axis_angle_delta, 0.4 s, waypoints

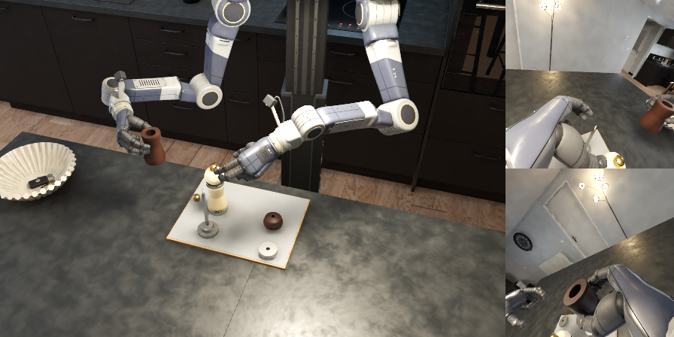R 443 -374 1169, 23 92 -31, 97 -24 0, 40, tips 16 19 124, 24 75 125, 6 75 125, -10 43 55, -22 42 51. L 494 -142 1161, -25 -75 -61, -95 31 0, 70, tips 15 -4 124, 24 -89 126, 6 -89 125, -10 -40 66, -21 -39 60. Base. Camera 1462 131 2014, -74 -16 -66, -18 98 -3

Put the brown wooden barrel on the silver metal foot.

right position: 6.5 12.2 0.4; rotation: 0.01 0.05 1.00 7.2; gripper: 2.6; thumb: 0.4 3.4 -1.1; index: -0.2 -1.9 -0.4; middle: 0.0 -1.6 -0.6; ring: 0.0 0.0 0.0; little: 0.1 -0.1 0.1
left position: 5.3 8.3 -10.7; rotation: 0.94 -0.23 0.24 26.6; gripper: 7.1; thumb: 0.0 0.1 0.0; index: 0.0 -0.1 0.0; middle: 0.0 -0.1 0.0; ring: 0.0 0.1 -0.1; little: 0.0 0.0 0.0
base: 0.0 0.0 0.0
